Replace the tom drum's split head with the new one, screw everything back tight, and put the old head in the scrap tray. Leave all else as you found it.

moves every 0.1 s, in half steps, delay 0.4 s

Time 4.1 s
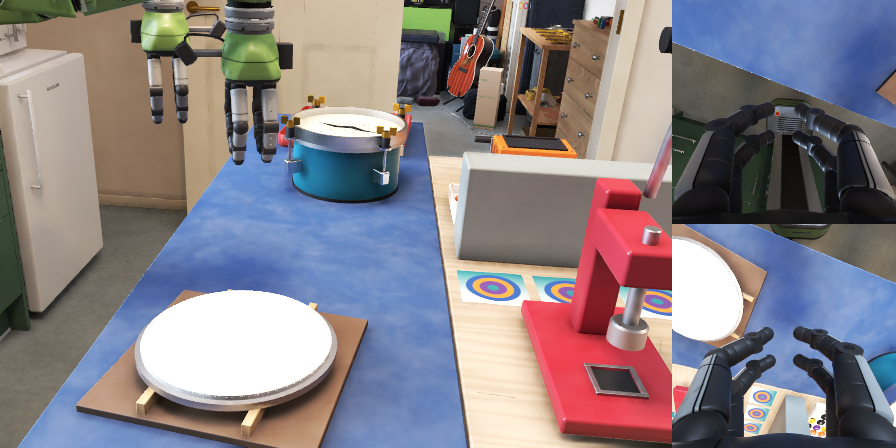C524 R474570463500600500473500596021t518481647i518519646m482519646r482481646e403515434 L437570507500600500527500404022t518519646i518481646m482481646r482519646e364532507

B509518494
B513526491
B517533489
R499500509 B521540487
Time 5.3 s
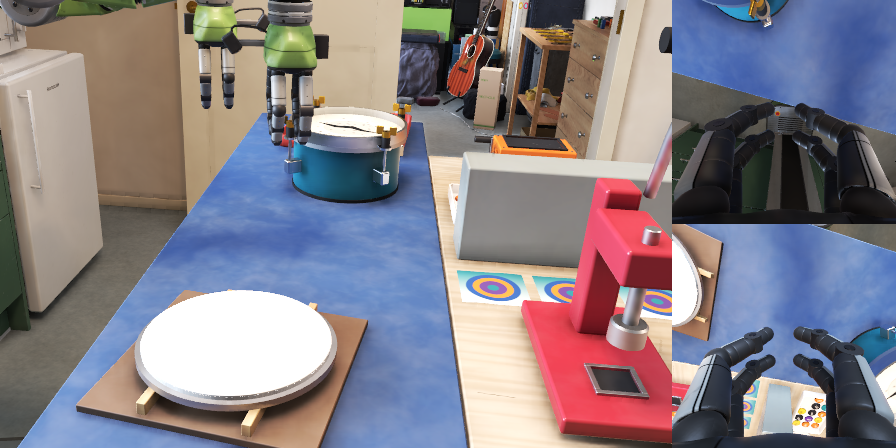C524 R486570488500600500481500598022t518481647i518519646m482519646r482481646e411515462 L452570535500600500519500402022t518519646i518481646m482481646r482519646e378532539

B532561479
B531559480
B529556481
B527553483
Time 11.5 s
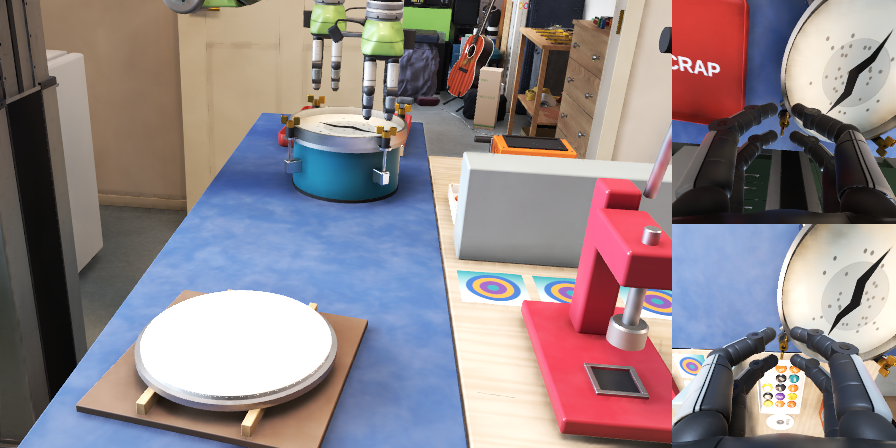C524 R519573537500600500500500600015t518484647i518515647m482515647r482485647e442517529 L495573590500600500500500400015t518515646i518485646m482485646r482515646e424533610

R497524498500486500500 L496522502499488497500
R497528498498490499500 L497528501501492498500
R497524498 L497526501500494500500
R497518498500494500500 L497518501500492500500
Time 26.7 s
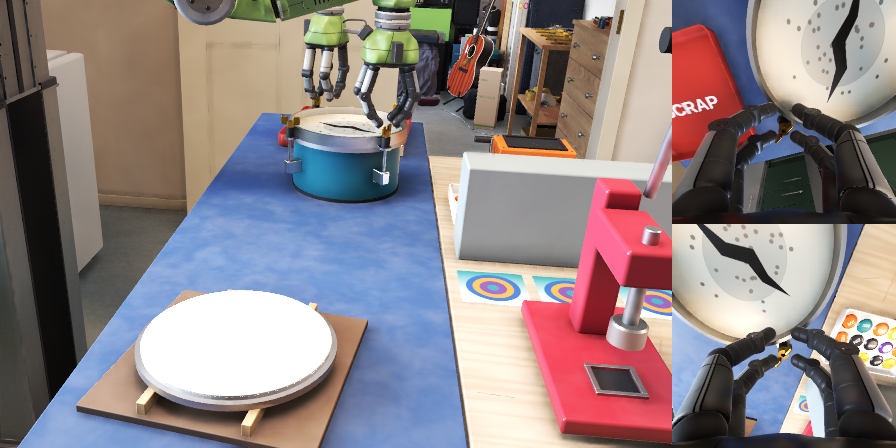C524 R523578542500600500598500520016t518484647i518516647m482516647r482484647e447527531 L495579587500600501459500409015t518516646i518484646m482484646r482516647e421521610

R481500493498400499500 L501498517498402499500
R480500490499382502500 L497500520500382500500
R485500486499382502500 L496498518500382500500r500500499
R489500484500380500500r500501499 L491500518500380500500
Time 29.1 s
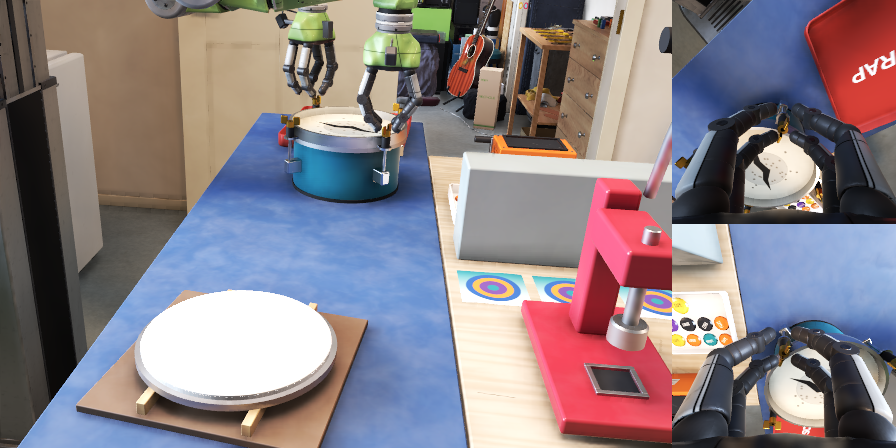C524 R522576533501600500401501517016t518484647i518516647m482516647r482485646e445522527 L488577593501600500571500570015t518516646i518484646m482486646r482515646e416535613

R492498516500620500500 L513498494501620498500
R496498518500618500500 L511498490500618500500
R500498519502618501500 L508498486500618500500
R507498516502620501500 L506498483499620497500e509474494
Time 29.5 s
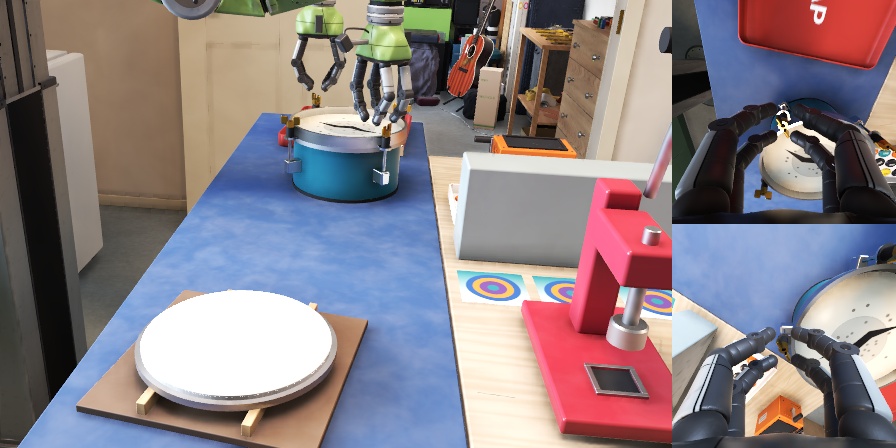C524 R519575535501600500452500588016t518484647i518516647m482516647r482484646e443525528 L492574594500600500599500488015t518516646i518484646m482485646r482516647e418529613

R509500512500620500500 L503500483499618497500e506476494
R510500511501618498500e511502505 L499502483500618500500e504490493
R511506509501610498500e511492502 L496504484500610500500e504496493
R507518504500570500500e506494501 L495520490500570500500
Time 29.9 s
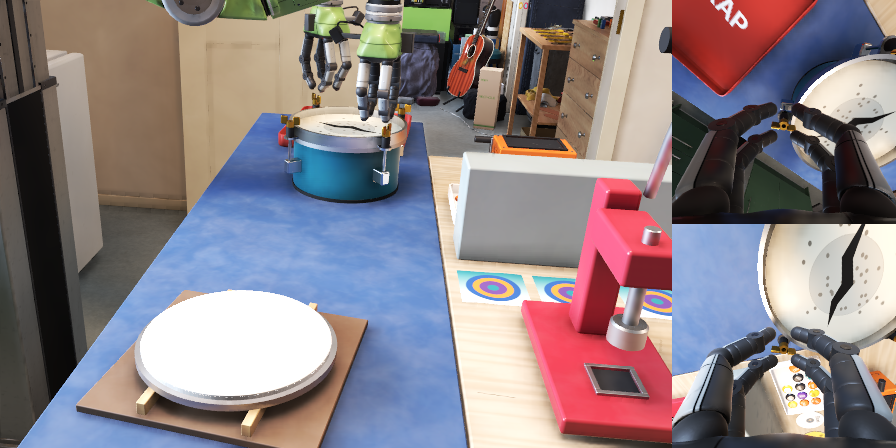C524 R519574539500600500538500592016t518484647i518516647m482516647r482484646e444528530 L494574592500600500553500415015t518516646i518484646m482485646r482516647e421524612

R498532499500518500500 L495532497500518500500
R490524497501454498500 L498524508498454499500
R485506493501406498500 L501506514499404497500
R483498490500384500500 L497500520500384500500
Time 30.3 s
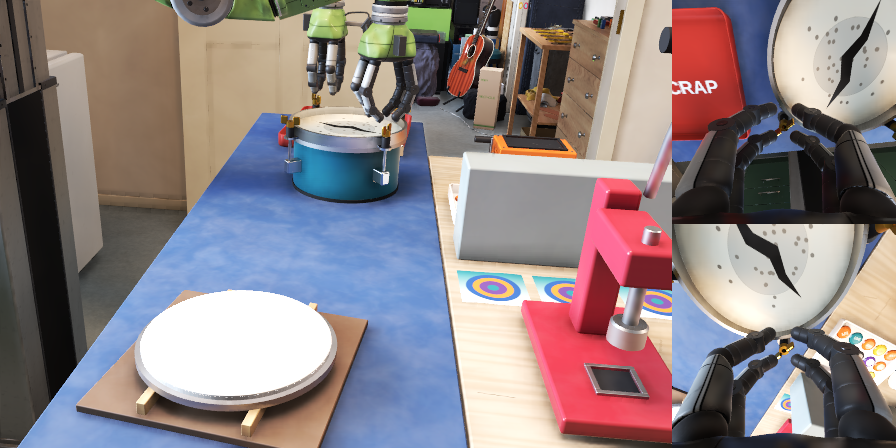C524 R522575542500600500595500531016t518484647i518516647m482516647r482484646e446527531 L495575588500600500469500405015t518516646i518484646m482485646r482516647e421521611

R483498485498380499500 L493498519500382500500
R489498484500380500500 L491498515500380500500e497514505
R493498481499382502500e498494492 L489498514500380500500e494510506
R497498482498380499500 L486500512500380500500
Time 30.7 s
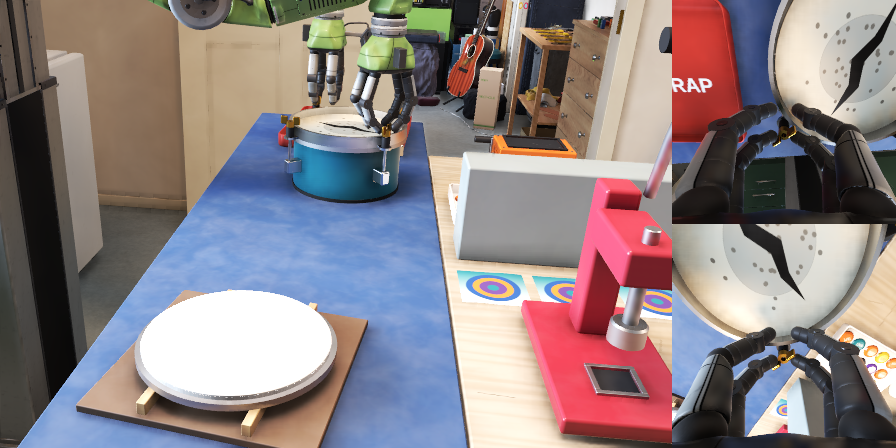C524 R521580541500600500585500553016t518484647i518516647m482516647r482484646e445529531 L495580589500600500494500400015t518516646i518484646m482484646r482516647e421525611

R501498482498380499500 L483500508500380500500m500501500r500498499
R505498484499380502500r500501501 L481498505500382500500
R509498485499380502500 L481498500500382500500
R512498488500380500500r500502500 L482500496499380502500r500499500
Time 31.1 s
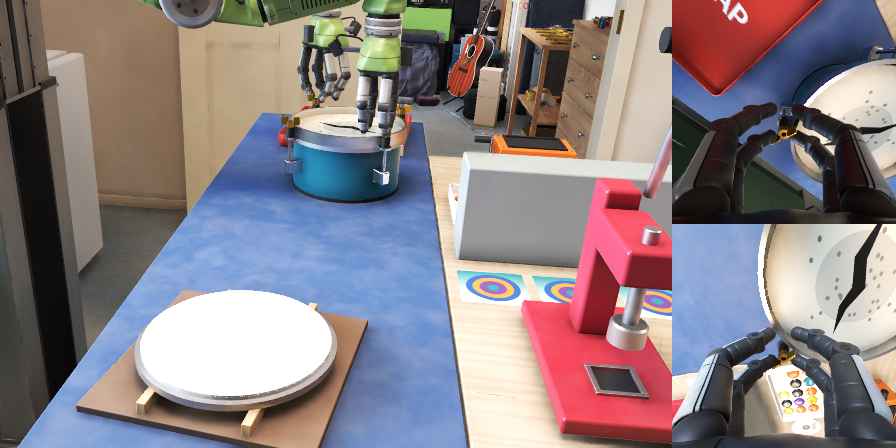C524 R519580538500600500512500599016t518484647i518516647m482516647r482484646e442529529 L494580593500600500574499432015t518516646i518484646m482484647r482517647e419528612

R512498491500382500500 L481500493499380502500
R514498497500380500500 L484498488499380502500m500502499r500499500
R516498500498380499500m500499499 L488500486500380500500
R516498505499382497500 L490500485500382500500m500503499
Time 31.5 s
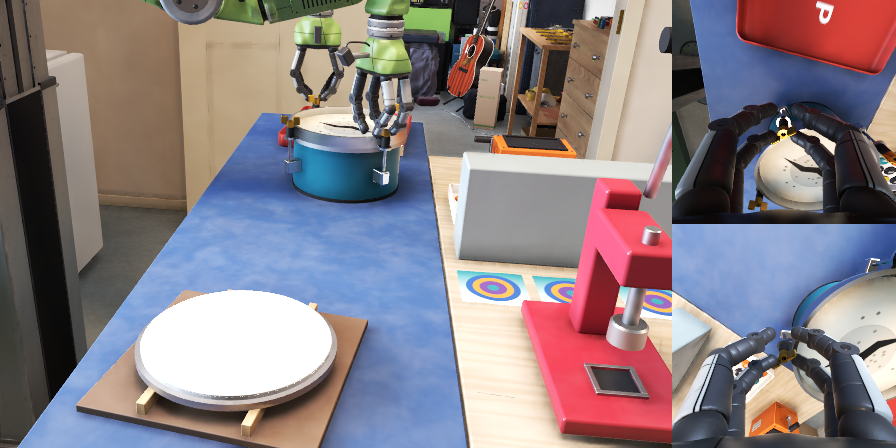C524 R520580534500600500430500571016t518484647i518516647m482516647r482484647e444526527 L490580594501600500599499515015t518516646i518484646m482483647r482516646e416533613

R512498507501398498500 L494498487499398502500
R499492502500480500500m500499500 L499492497499480502500
R486486496500568500500r500501499 L503486511500568500500
R480482497501610498500 L506482518500612500500r500501500
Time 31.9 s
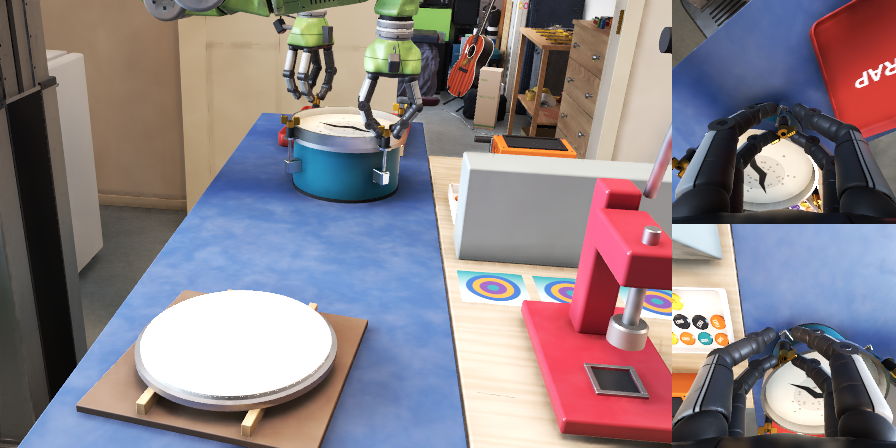C524 R524580533500600500400500490016t518484647i518516647m482516647r482484647e447521527 L487580591501600500550500587015t518516646i518484646m482483647r482516647e415538613

R478480501500620500500 L507480516500620500500
R478482505500620500500r500499500 L509482512500620500500m500499500
R481486507500618500500 L514486508501620498500
R484490511502618501500 L516490505501618498500
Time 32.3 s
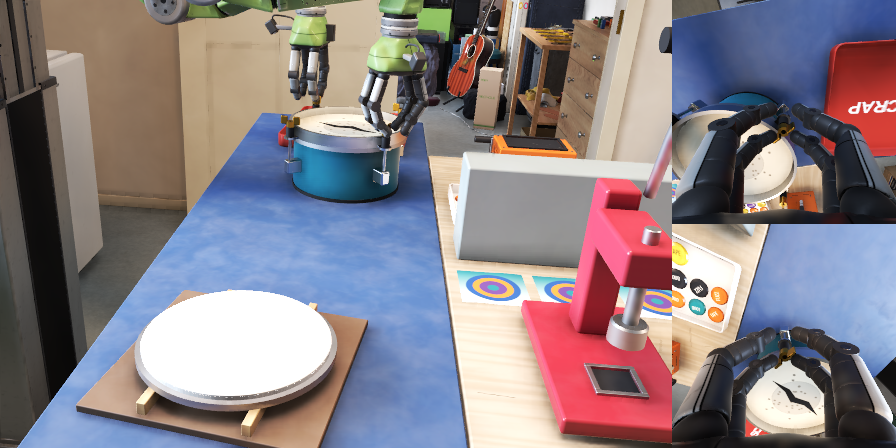C524 R525578533500600500404500473016t518484647i518516647m482516646r482485647e447520527 L487578591500600500534500594015t518516646i518484646m482484647r482515647e415538612

R487494513502620501500 L516492500501618498500r500499500e513468498
R491496515500620500500 L515494498500618500500e514468497
R494498517500618500500 L513496494500620500500e515472495
R496500518502618501500 L511498490501620498500
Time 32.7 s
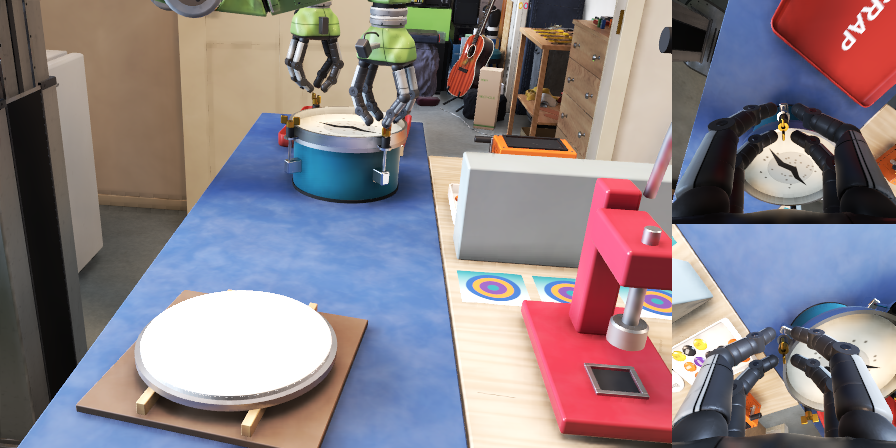C524 R520575534501600500419501558016t518484647i518516647m482515646r482485646e444525527 L489575594500600500595500532015t518516646i518484646m482485646r482516647e417532613

R501498517502620501500 L511498486499620497500
R504496516502620501500 L508498484498618499500
R508498514500620500500 L503500483500618500500
R513502510500620500500e510496503 L499502483501620498500e504498493
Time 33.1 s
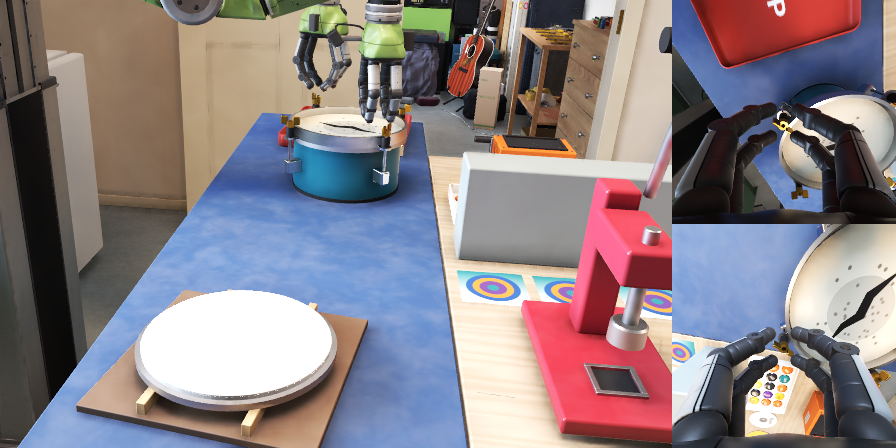C524 R519574537501600499494501600016t518484647i518516647m482515646r482485646e443528529 L493574593499600500585500447015t518516646i518484646m482484646r482515647e419525612

R512506507501610498500e511494502 L494506482501610498500e501504494
R505520503501568498500e506502501 L495520490500568500500e502500497
R502528501501524498500e503502499 L497530498498526499500e503512499
R497524501500504500500 L496524500
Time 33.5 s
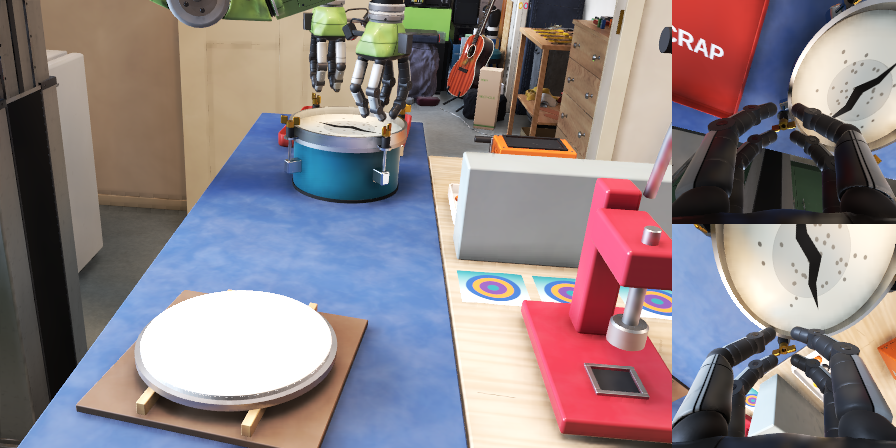C524 R520574541500600500575500567016t518484647i518516647m482515646r482485646e445528531 L495574590500600500511500401015t518516646i518484646m482484646r482515647e421521611

L497508501
L497500501500498500500
hold
R497498498501492498500 L497498501500492500500
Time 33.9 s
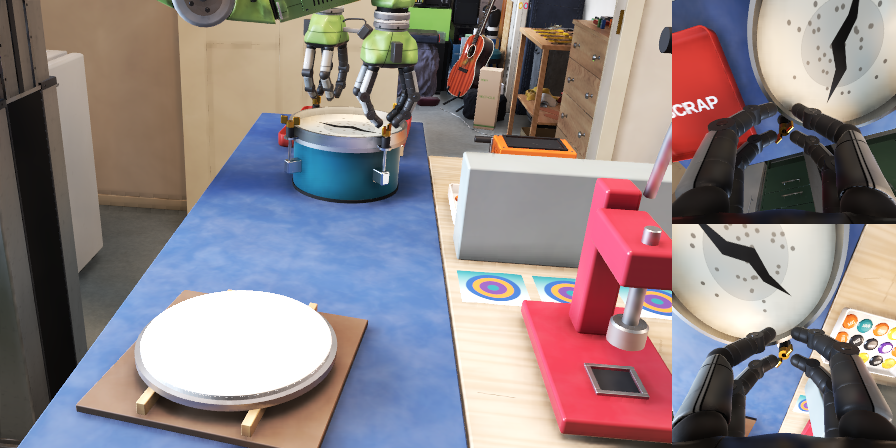C524 R522578542500600500598500520016t518484647i518516647m482515646r482485646e447528531 L495578588500600500459500409015t518516646i518484646m482484646r482515647e421522610

R490498494501450498500 L500498507500450500500
R484498492500406500500 L501498514500406500500
R481498489498386499500 L497498517500384500500
R485498486498382499500 L494498517500380500500
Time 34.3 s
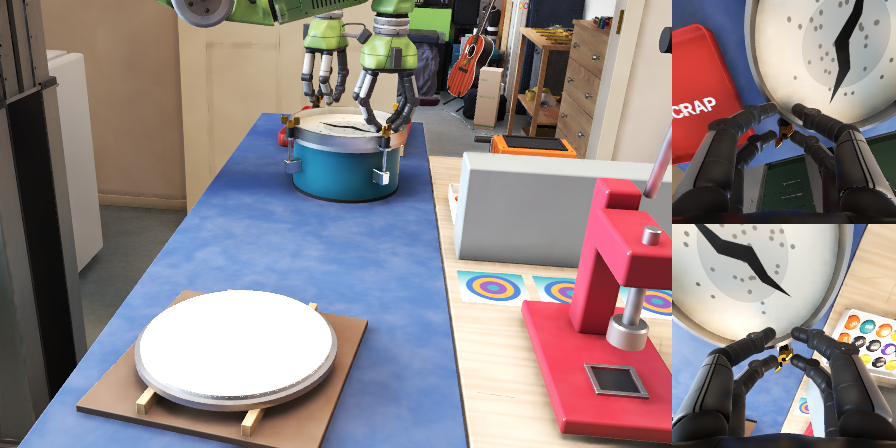C524 R522580542500600500598500520016t518484647i518516647m482515646r482485646e446528531 L495580588500600500459500409015t518516646i518484646m482484646r482515647e421523611

R489498484499380502500 L490500517500380500500
R493498481499380502500 L486500515502382501500
R497498482500380500500r500501500 L484500511502382501500m500501500
R500498481498380499500 L483498508500380500500
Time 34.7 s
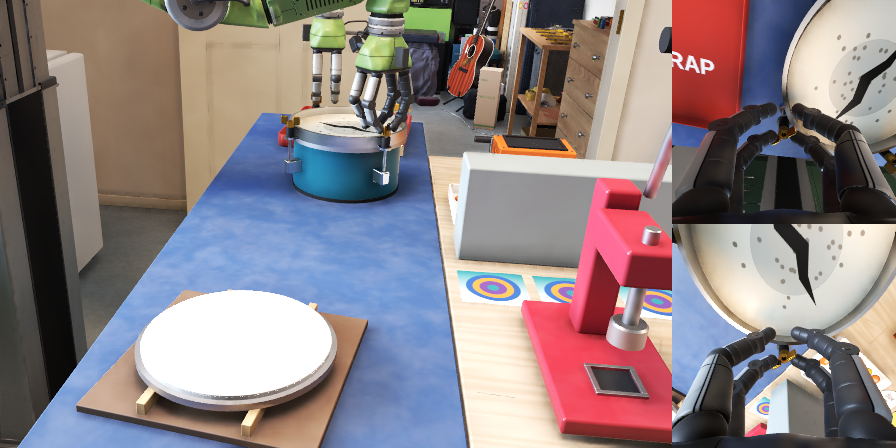C524 R520580540501600500571499570016t518484647i518516647m482516647r482484646e444530530 L495579590500600500516500401015t518516646i518484646m482484646r482516647e421526611

R503498483498380499500 L481498505500380500500
R508498486498380499500 L481500500500380500500m500501500
R512498488498380499500r500501500 L482500496500382500500
R512498491500380500500 L481498493500382500500
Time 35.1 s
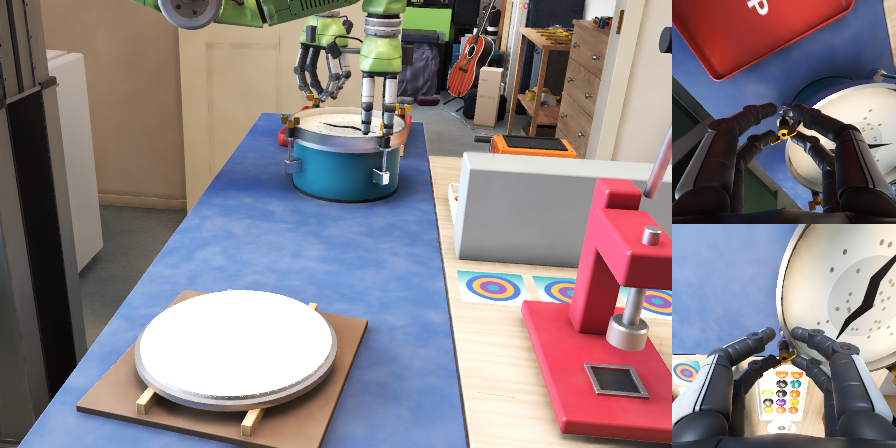C524 R519580537500600501490499599016t518484647i518516647m482516647r482484646e442529528 L493580593500600500587500451015t518516646i518484646m482484646r482516647e419531613

R515498495500382500500 L484498488499382502500m500502500
R515498498498382499500 L488500486499380502500
R515498502498380499500 L492498483500380500500m500502500e504506493
R513498506498396499500 L495498485502396501500e504498493
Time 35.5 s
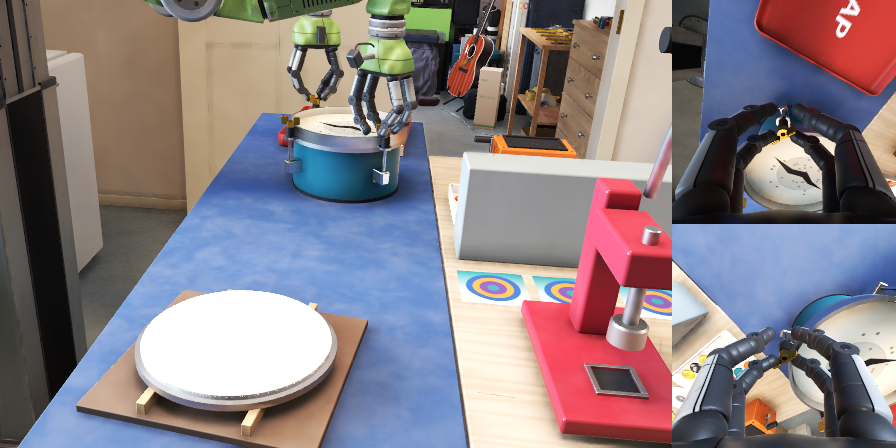C524 R521580533501600500416501554016t518484647i518516647m482516647r482484647e444525527 L489579594501600500593499537015t518516646i518484646m482483647r482516647e416536613

R501494503501480498500 L497494498500480500500
R488486497501568498500r500502500e492530498 L501488510500570500500
R479482496500610500500e488538497 L507482516499612502500m500502499
R477482500500620500500r500500499 L508480517500620500500m500501499
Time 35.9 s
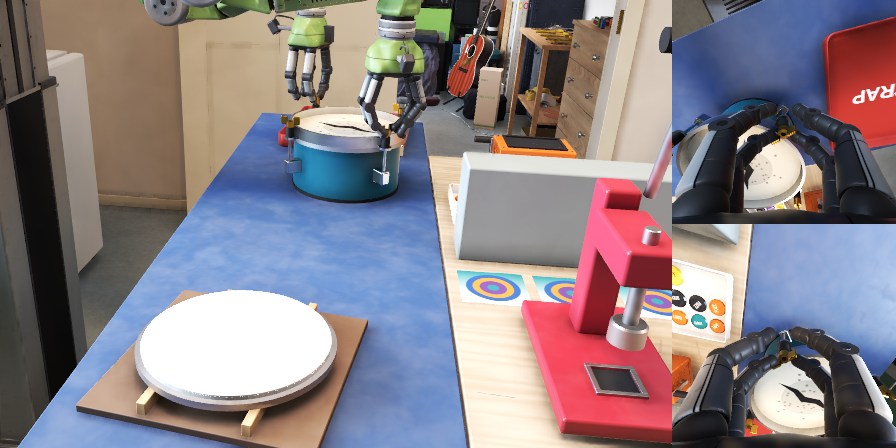C524 R525579533500600500405500468016t518484647i518516647m482516647r482484647e447519527 L486579591500600500529500596015t518516646i518484646m482484647r482516647e415540612

R479482504500620500500r500499500 L511482513500618500500m500499500
R480484509502620501500 L511486509500618500500
R484488511502620501500 L516488505500620500500
R487494513502618501500 L516492500500620500500
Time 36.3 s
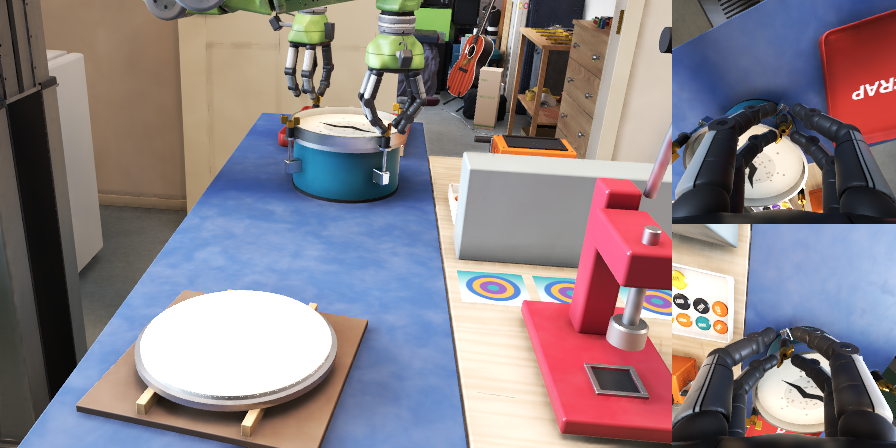C524 R523577533501600500400501494016t518484647i518516647m482516647r482485647e446523527 L487577592500600500554500584015t518516646i518484646m482485647r482516647e416536613

R491498515501618503500 L516496496500620500500
R494498517501620503500 L516498493498618499500
R497496520500620500500 L512498491498618499500
R500498519500620500500 L509498489499620497500
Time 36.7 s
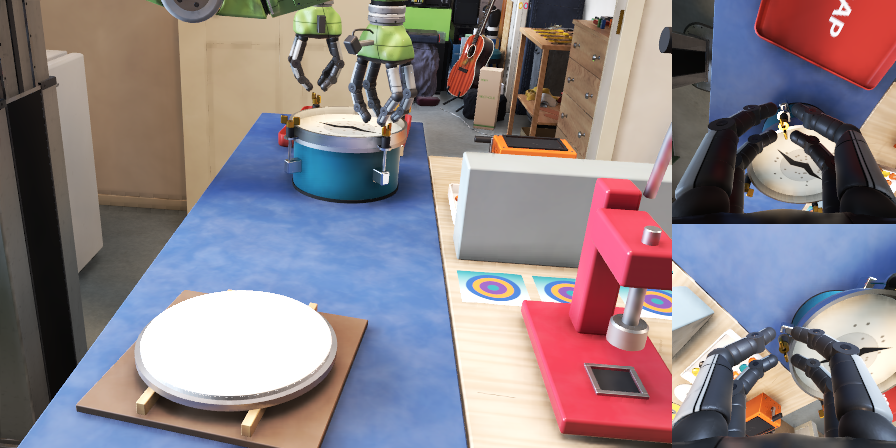C524 R520574534501600500434501575016t518484647i518516647m482515647r482484647e443527527 L490574594499600500599501511015t518516646i518484646m482484647r482516647e418529613

R504498516500620500500 L505498484499620497500
R508498514500618500500 L501498482500618500500
R511500509501618498500 L498500480500618500500
R512506507501612498500 L495506481500612500500e500476496
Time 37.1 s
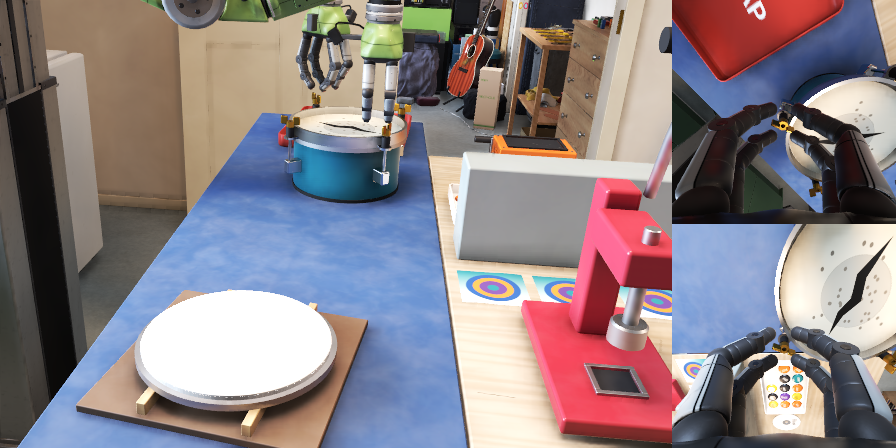C524 R519574538500600500516500599016t518484647i518516647m482515647r482484647e444529529 L494574592499600500571501429015t518516646i518484646m482484647r482516647e421524612

R507520504501570498500e506500501 L496522491498570499500e499492497
R500530500501516498500 L496532500498516499500
R490522497501454498500 L498524508500454500500
R483508494500406500500 L499508513500404500500
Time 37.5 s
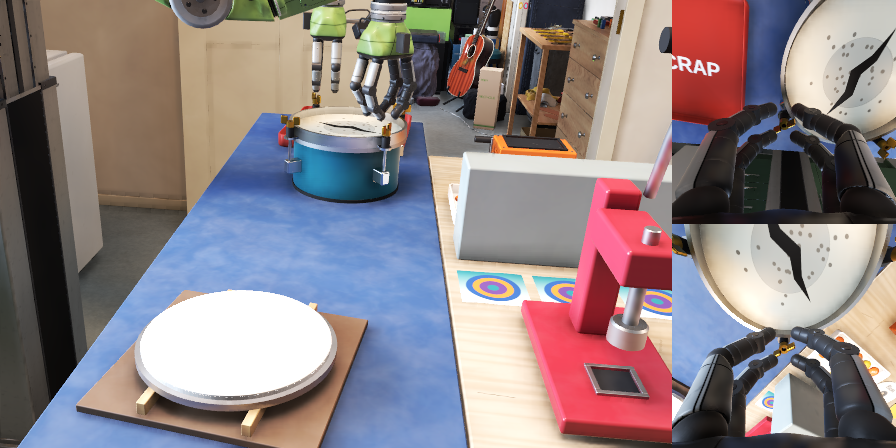C524 R521574541500600499587500549016t518484647i518516647m482515647r482484647e446529531 L495574589500600500489500401015t518516646i518484646m482484647r482516647e421520611

R481500489500384500500 L499498518501384498500
R483498485500380500500 L493498519501380498500
R489498484500380500500 L490498517500380500500
R493498481498382499500 L487498513500380500500
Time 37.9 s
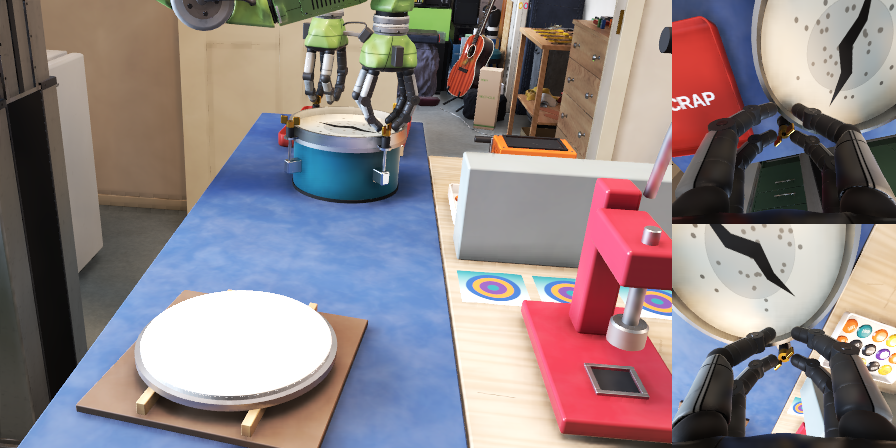C524 R522579541500600500594500535016t518484647i518516647m482515647r482484647e446530531 L495580588499600500473500404015t518516646i518484646m482484647r482516647e421520611

R497498482498382499500 L484498511500382500500m500501499
R500498481497380501500r500501499 L481498507500380500500
R506498483500380500500 L482498503500382500500
R509498485500380500500 L481498500500382500500
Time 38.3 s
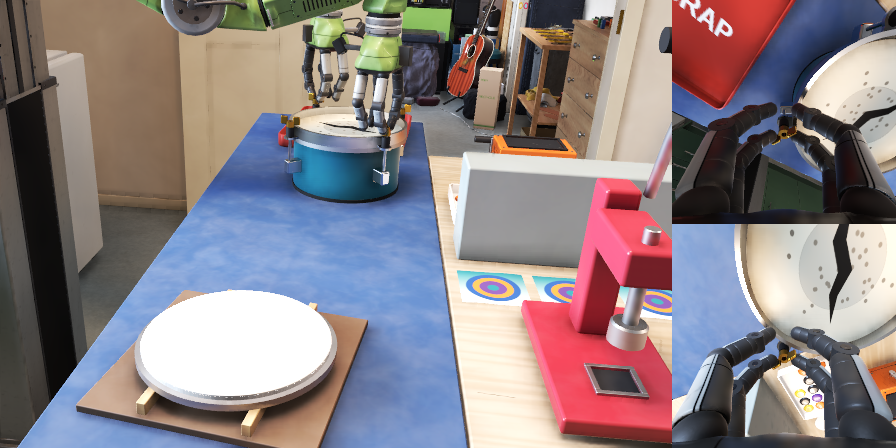C524 R519579539500600501533499594016t518484647i518516647m482516647r482484647e443531529 L494579592500600500557500418015t518516646i518484646m482484647r482516647e420525612

R512498488498380499500 L482500496502380501500
R512498491498380499500r500501500 L482500491502380501500m500502499r500499499
R515496495500380500500 L484498488500380500500m500503499
R515498498500380500500 L487498487500380500500e499516497
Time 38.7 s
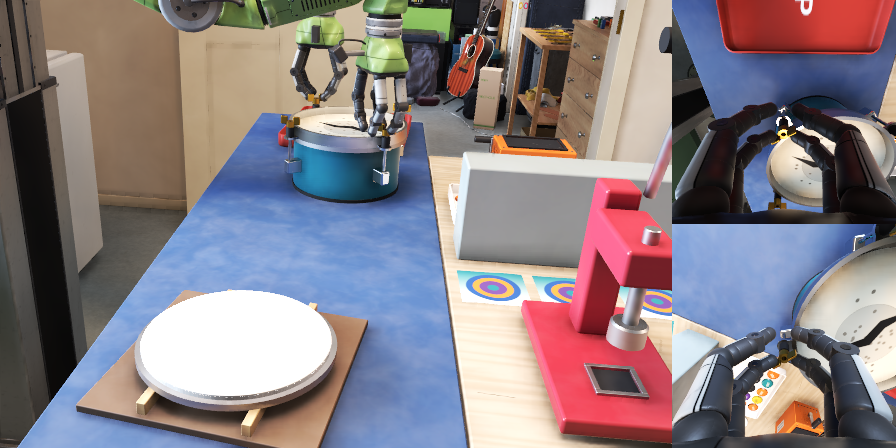C524 R519580535500600500448500585016t518484647i518516647m482516647r482484646e443529528 L491579594500600500600500493015t518516646i518484646m482483647r482516647e417530613

R514498504499382497500 L490498485499382502500r500499500e506512494
R513496506499398497500 L495498485500398500500m500503500e508510495
R499492502500480500500 L498492496500480500500
R488486497500568500500 L501486510500568500500
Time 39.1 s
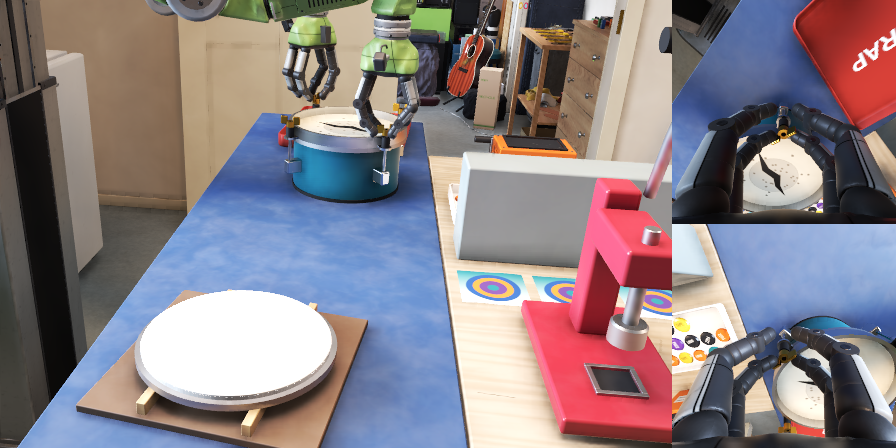C524 R523579533500600500401500512016t518484647i518516647m482516647r482484647e446525527 L487579592500600501568499574015t518516646i518484646m482483646r482516646e415535613

R480482497501612498500 L506482518500612500500
R477482500500620500500 L507482516500620500500m500500499
R479482504500620500500 L509482512499620502500m500499500
R481484507502620501500r500499500 L514484508500620500500m500498500
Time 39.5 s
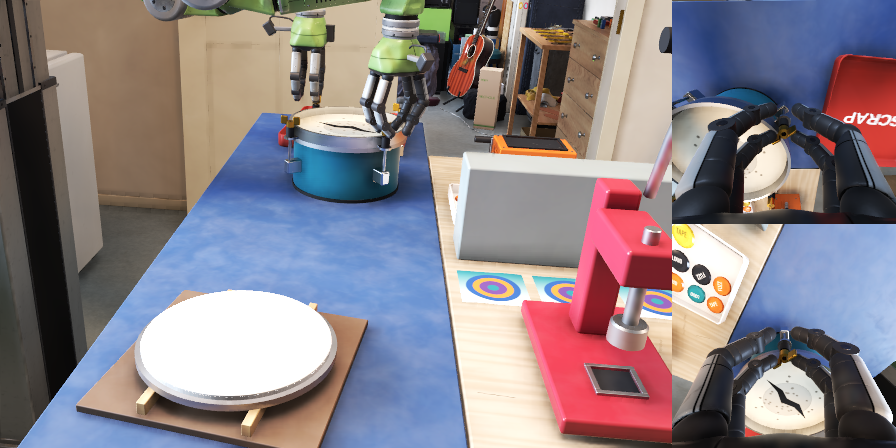C524 R525579533500600500411500455016t518484647i518516647m482516647r482484647e448521527 L486579590500600501516499599015t518516646i518484646m482484647r482516647e415537612

R484490511502618501500 L517488503500620500500
R486494515501618503500 L518494501500620500500
R490496517502620501500 L517496499500618500500
R494498517500620500500 L513498494498618499500
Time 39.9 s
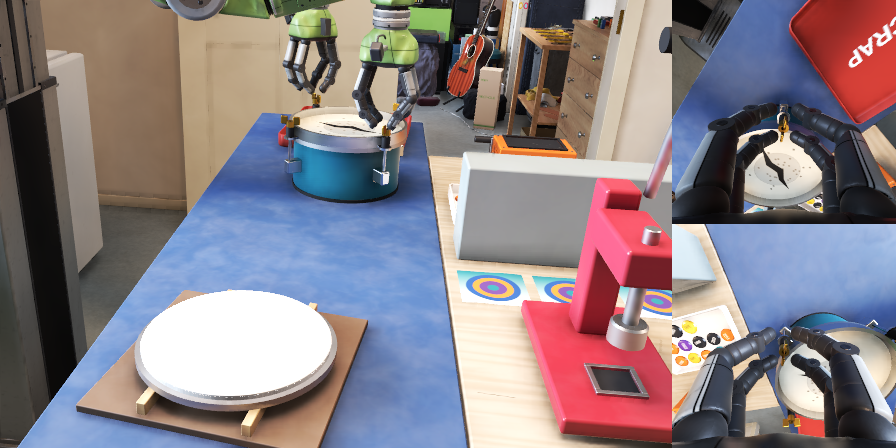C524 R521575533501600500408501539016t518484647i518516647m482516647r482485646e445526527 L488575593500600500585500553015t518516646i518484646m482486646r482515646e416531613

R497498517500620500500 L511498490498620499500
R500496519502618501500 L510498487499620497500
R504498516502618501500e510496503 L505498484500618500500e511488493
R508498514500620500500e508492502 L501498482500618500500e511498493
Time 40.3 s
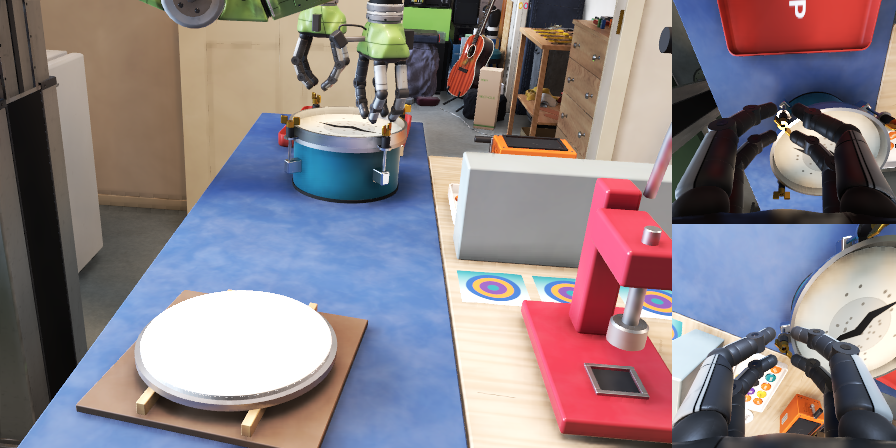C524 R519574536501600500472500596016t518484647i518516647m482515647r482484646e443529528 L492574593499600500594501467015t518516646i518484646m482484646r482515646e419525613

R511502509500620500500e507492504 L500502481498620499500e506498494
R514506508501612498500e509492501 L496506484498612499500e503498495
R507520504501570498500 L495520490500570500500
R499530502 L495532497
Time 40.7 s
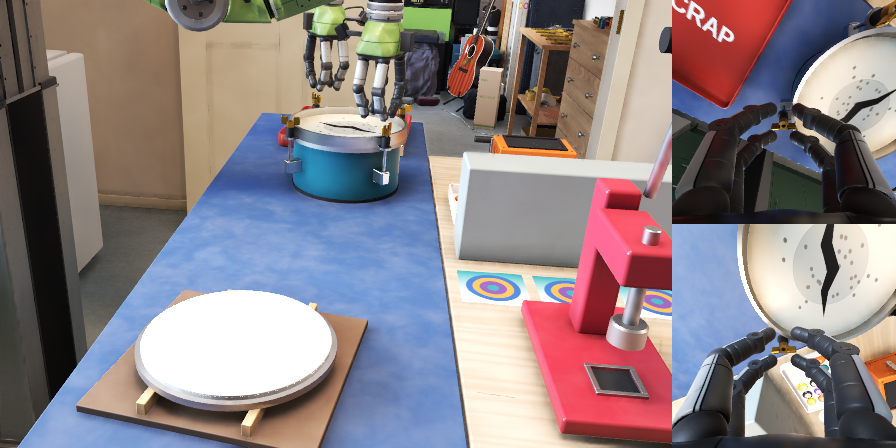C524 R520574540500600500557500582016t518484647i518516647m482515647r482484646e445529530 L495574591499600500533501406015t518516646i518484646m482484646r482515646e421521611

R497522501500504500500 L496524500
hold
hold
hold
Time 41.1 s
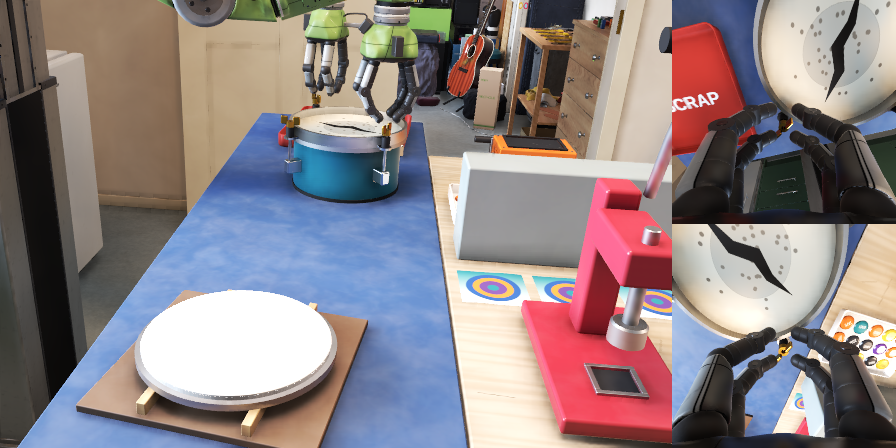C524 R522576542500600500598500521016t518484647i518516647m482515647r482484646e447528531 L495576587500600500460500408015t518516646i518484646m482484646r482515646e421521610

R489500495501450498500 L499500509498452499500
R482502491502400501500 L501500517498402499500
R481500489500382500500 L500500519500382500500
R485498486500380500500r500501500 L496498518500380500500
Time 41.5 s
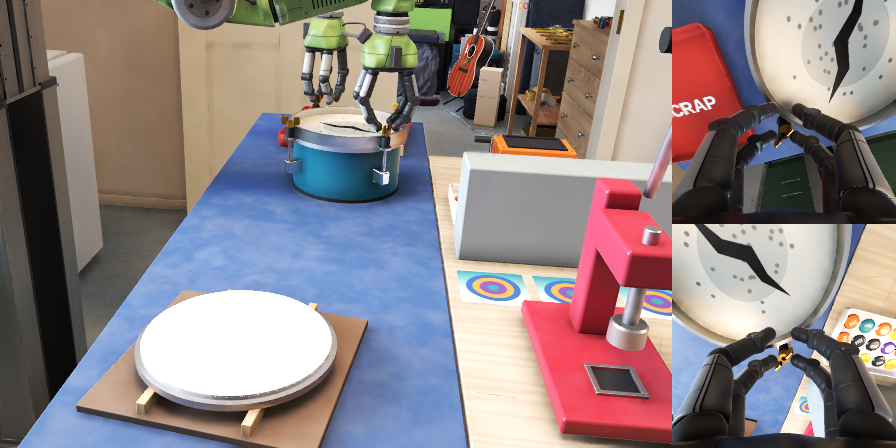C524 R522579542500600500598500519016t518484647i518516647m482515647r482484646e446529531 L495579587500600500459500409015t518516646i518484646m482484646r482515646e421523610

R489498484500380500500 L491498515500382500500r500501500
R492498483500380500500 L488500516500382500500r500501500
R496498484498380499500 L486500512500380500500m500501500
R500498481498380499500 L483498508502380501500
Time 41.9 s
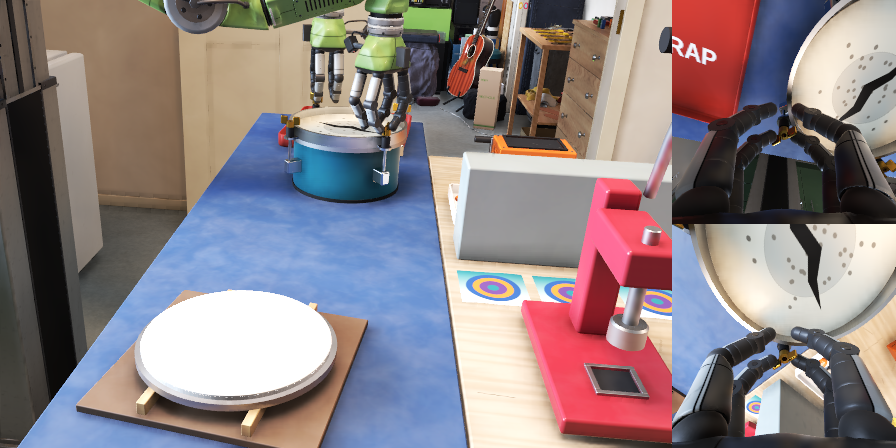C524 R520580540501600501563499578016t518484647i518516647m482516647r482483647e444531530 L495579591500600499527500404015t518516646i518484646m482484646r482516647e421526611

R503498483500380500500r500502500 L481498505502380501500m500502500r500499500
R507498485500380500500 L480500502500380500500r500499500
R512498488498380499500 L479500496499380502500
R512498491499382497500 L482498491499382502500
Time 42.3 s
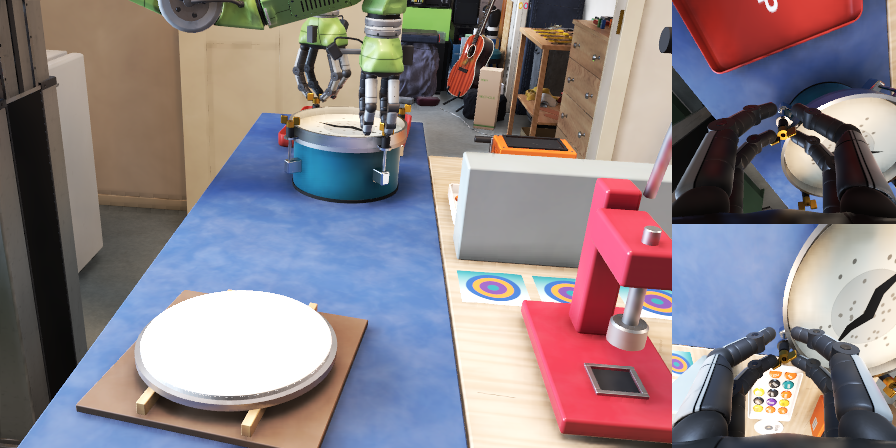C524 R519580536500600501478500598016t518484647i518516647m482516647r482483647e442530528 L493579593501600499592499460015t518516646i518484646m482483647r482516647e419531613

R515498495501382498500 L484498488500382500500m500503499
R515498498500380500500 L488500486500380500500
R515498502498380499500r500503499 L492500483499380502500e507510492
R513498506499396497500e510486503 L495498485499398502500m500503499e506498494
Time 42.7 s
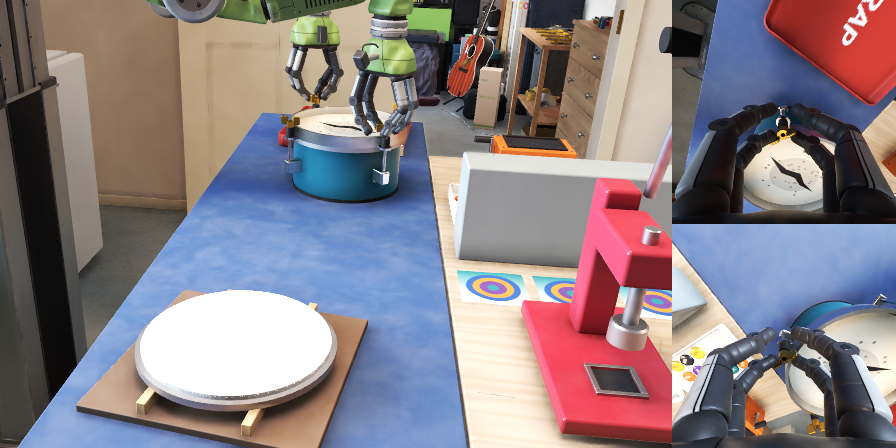C524 R521579533500600500410500544016t518484647i518516647m482516647r482484647e444526527 L489579593500600500588500547015t518516646i518484646m482483647r482516647e416536613

R501492503501480498500e502494501 L498492499500480500500e504498498
R486486496500568500500 L503486511500568500500m500503499
R479482496500612500500r500502499 L507482516500612500500
R478482501500620500500r500499500 L507482516500620500500
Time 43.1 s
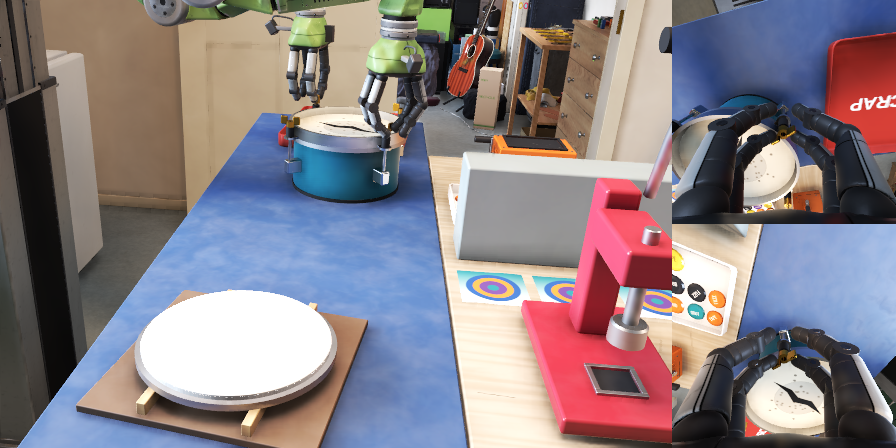C524 R525579533500600500409500459016t518484647i518516647m482516647r482484647e448521527 L486579590500600500520500598015t518516646i518484646m482484647r482516647e415540612

R479482504500620500500 L509482512500620500500m500499500
R481484507499618502500 L514484508501618498500
R484488511501618503500 L516488505501618498500m500498501
R486494515502620501500 L516492500501620498500
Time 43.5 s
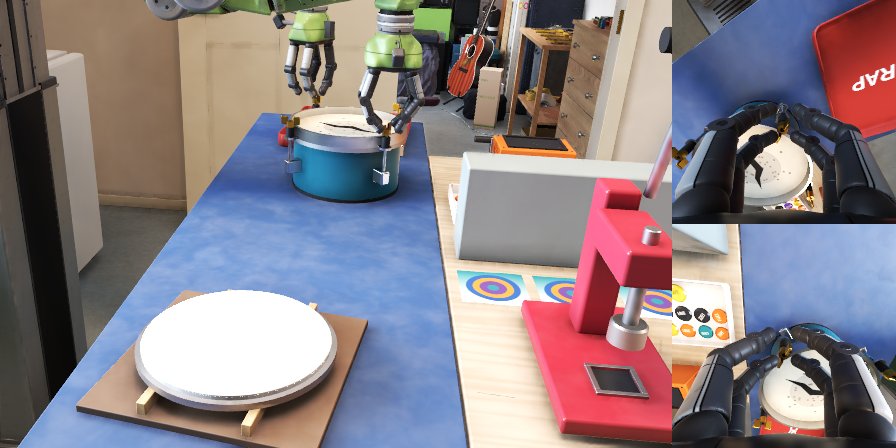C524 R523577533500600501400500506016t518484647i518516647m482516647r482486646e446522527 L488577592500600500563500577015t518516646i518484646m482486646r482516647e416537613

R490498517502620501500 L515496498500620500500
R494498517501618503500 L515498495500618500500
R499498518499618502500 L512498491499618497500e510472495
R501498517500618500500 L509498485499620497500
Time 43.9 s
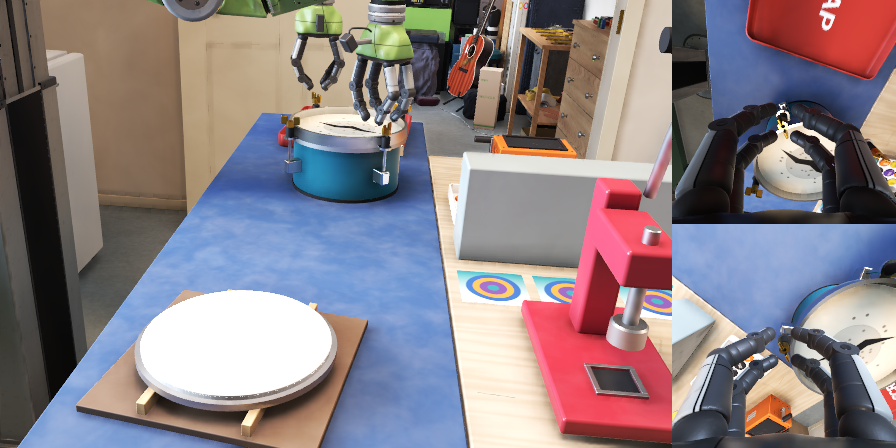C524 R519574535501600501442500582016t518484647i518516647m482515647r482485646e444526527 L491574594500600500600500499015t518516646i518484646m482485646r482516647e418530613

R504498516500618500500 L505498484501620498500
R508498514502620501500 L501498482500618500500
R512500512502620501500e509496501 L499500483500618500500e507498492
R512506507500610500500e509494501 L496506484498610499500e503506495
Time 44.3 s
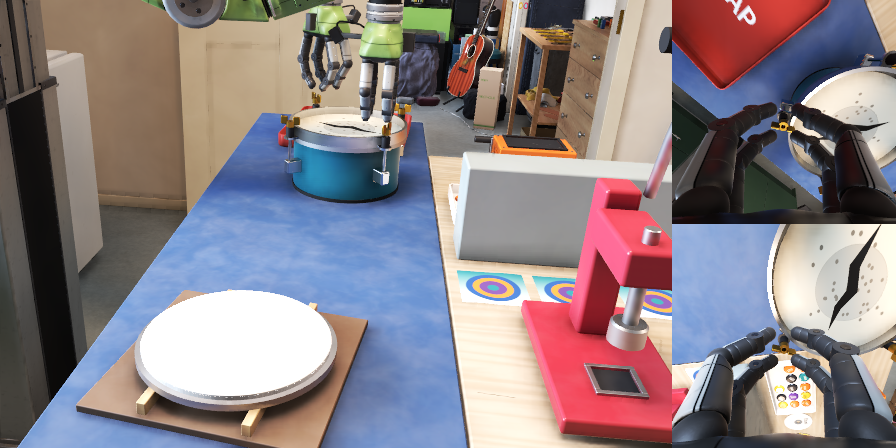C524 R519574538500600500527500596016t518484647i518516647m482515647r482485646e444528529 L494574592500600500562500422015t518516646i518484646m482484647r482516647e420525612

R507520504500570500500e508504502 L495522490498570499500e501502498
R499530502501518498500e500510500 L497532498500516500500
R490522497501454498500e492512498 L498524508500454500500
R484506492499404497500 L501506514498406499500
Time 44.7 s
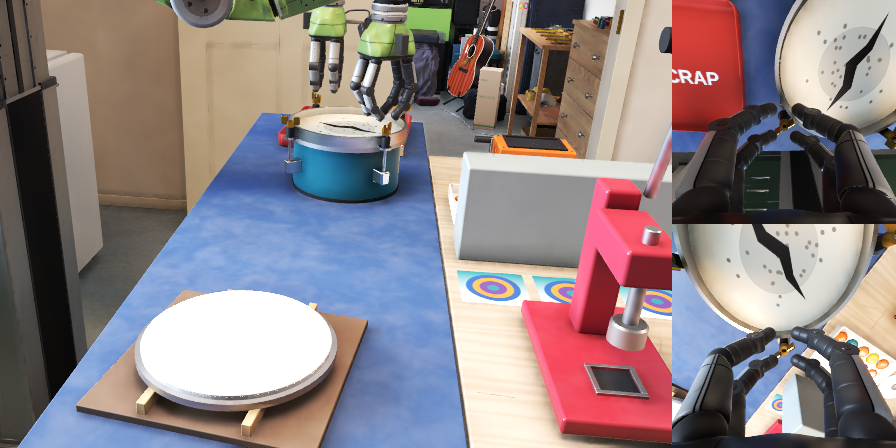C524 R521575541500600501592500540016t518484647i518516647m482515647r482485646e446528531 L495574589500600500478500402015t518516646i518484646m482484647r482516647e421521611

R481500489498384499500 L497500517500384500500
R483498485500382500500 L494498517500380500500
R490498482500382500500 L491498515500380500500
R494498482498380499500 L488498516500382500500
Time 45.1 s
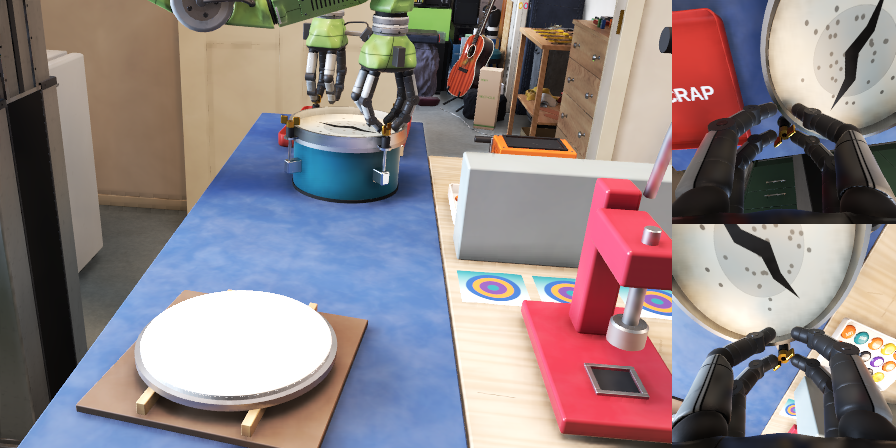C524 R521579541500600501590500544016t518484647i518516647m482515647r482485646e446530531 L495579589500600500483500401015t518516646i518484646m482484647r482516647e421523611

R497498482498380499500 L486498512500382500500m500501499
R500498481500380500500 L483498508502382501500
R506498483500380500500 L481500505502380501500
R509498485498380499500 L481500500500380500500m500502499
